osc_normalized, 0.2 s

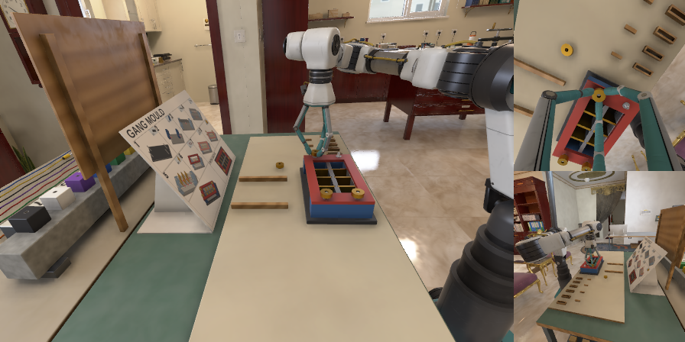R 399 -296 92, 0 0 -100, -97 26 0, 20, tips 0 -18 198, 15 7 198, -14 7 199. Base. Camera 641 392 417, -7 -88 -47, -99 12 -6

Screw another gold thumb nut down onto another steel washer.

[0.004, -0.003, -0.001, 0.007, -0.004, -0.637, 0.94, 0.000, 0.000, 0.000, 0.000, 0.000, 0.000, 0.000, 0.000, 0.000, 0.000, 0.000, 0.000]
